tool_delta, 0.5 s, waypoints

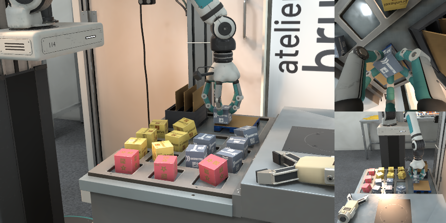R 165 372 1284, 1 100 0, 39 0 92, 47, tips 0 -36 146, 30 -10 146, 17 24 146, -16 24 146, -30 -10 146. Base. Camera 446, -1 28 96, 100 4 0

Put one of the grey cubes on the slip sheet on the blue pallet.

R500503502500500499508t500495500i505499500m503504500r497505500l495499500 B500500500
